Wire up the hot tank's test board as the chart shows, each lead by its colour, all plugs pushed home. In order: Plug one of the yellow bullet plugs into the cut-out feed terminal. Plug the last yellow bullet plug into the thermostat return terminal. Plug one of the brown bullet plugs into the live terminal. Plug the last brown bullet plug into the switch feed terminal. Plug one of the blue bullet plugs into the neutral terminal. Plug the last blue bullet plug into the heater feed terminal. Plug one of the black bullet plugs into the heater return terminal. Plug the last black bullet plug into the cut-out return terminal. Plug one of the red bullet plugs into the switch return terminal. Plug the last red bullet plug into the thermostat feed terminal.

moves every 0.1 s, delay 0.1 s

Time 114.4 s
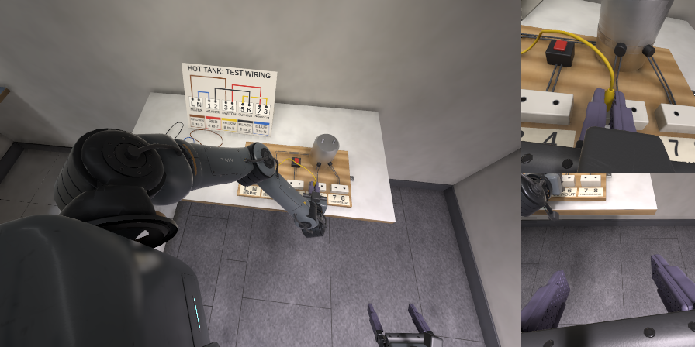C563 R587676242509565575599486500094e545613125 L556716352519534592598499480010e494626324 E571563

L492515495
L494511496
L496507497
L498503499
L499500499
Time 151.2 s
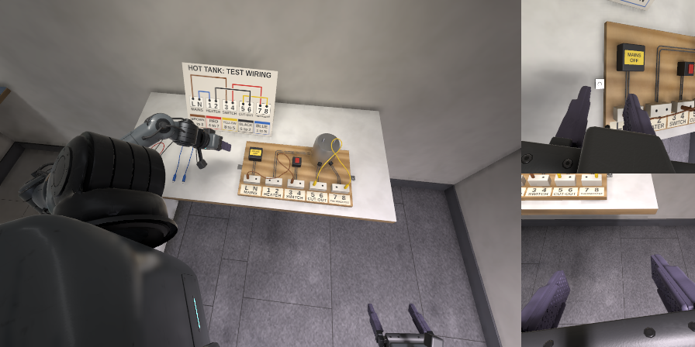C563 R586676242509565575599486500094e545613125 L460689378540587529591466475040e385616301 E571563

L441519473479499510500e496493506
L443523472478500512500
L445527477478501514500
L450532485478502515500
L458535492480502515500e514486553
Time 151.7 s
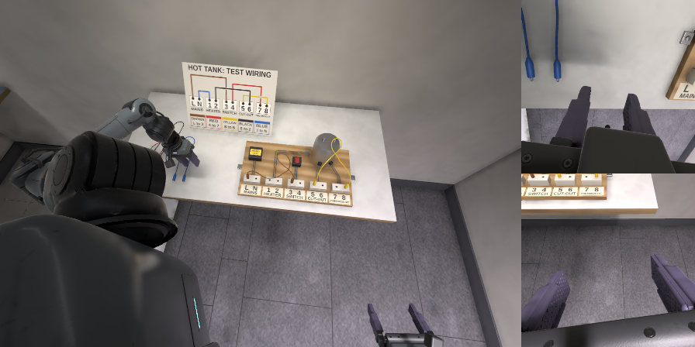C563 R586676241509565575599486500094e545613125 L430699366522597496597478488040e383610308 E571563

L466534497483502514500e521485556
L473530501487502512500e527493548
L480525502491501510500
L487518501494501507500
hold
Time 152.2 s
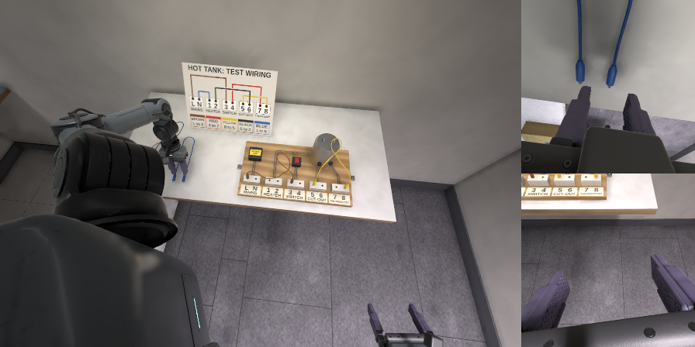C563 R586676242509565575599486500094e545613125 L412717365497594466599499489040e395607333 E571563

hold
hold
hold
hold
L504511498494498500483
L508520496489496501500e545515527
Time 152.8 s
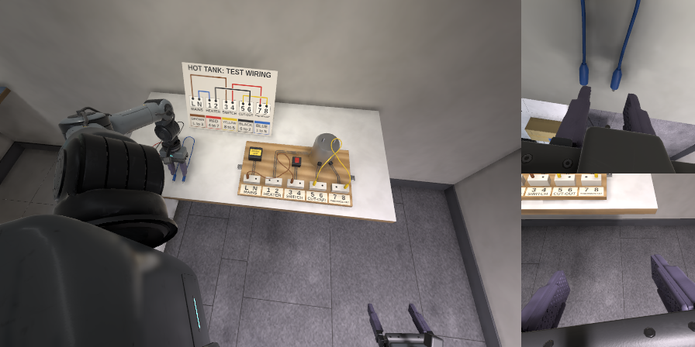C563 R586676242509565575599486500094e545613125 L411718365496594465599500488040e398608335 E571563

L508517500492497501500e542512524
L502512503
L498510500
L499508499
L501505500
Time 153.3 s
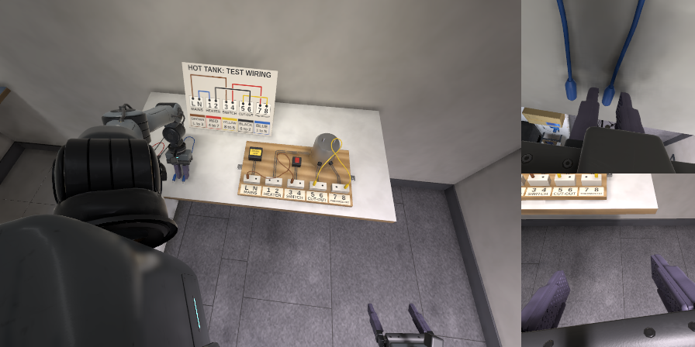C563 R586676242509565575599486500094e545613125 L413727364496589455600500492023e415614344 E571563

hold
hold
L500501500500500500477
hold
hold
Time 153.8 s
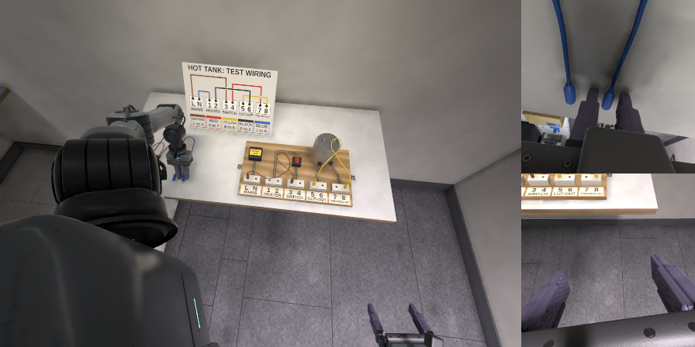C563 R586676242509565575599486500094e545613125 L413728364496589455600500492023e417615344 E571563

hold
hold
hold
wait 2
L501489500501500499500
L503476500502499498500
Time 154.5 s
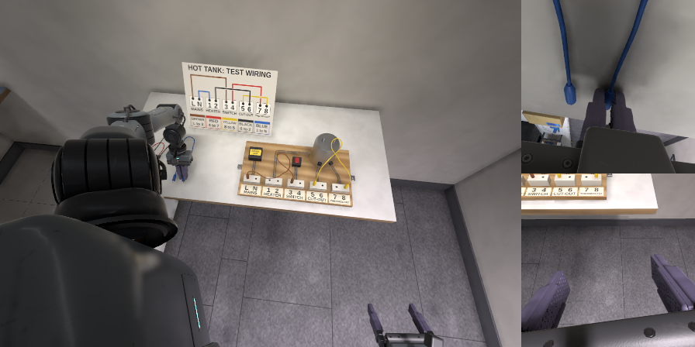C563 R586676242509565575599486500094e545613125 L413728364496589455600500492010e417615344 E571563

L505470500504497495500
L511469500506496492500
L515468500508496491500
L524467502513496489500
L534465504517496487500
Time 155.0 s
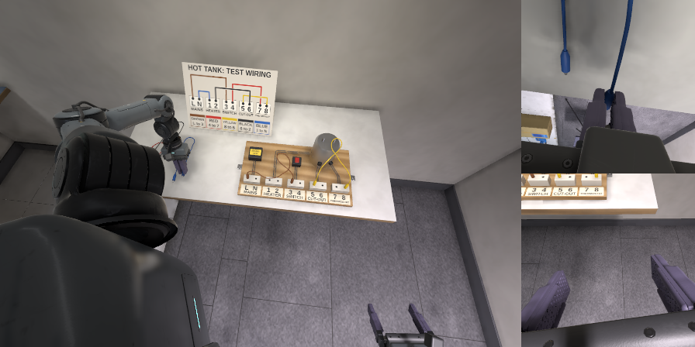C563 R586676241509565575599486500094e545613125 L417714364506592462600492496010e394604335 E571563

L541471508521497487500
L546480512523499488500e488523449
L546487513524501490500e503540446
L545492512525503493500e508537451
L543495509525503495500
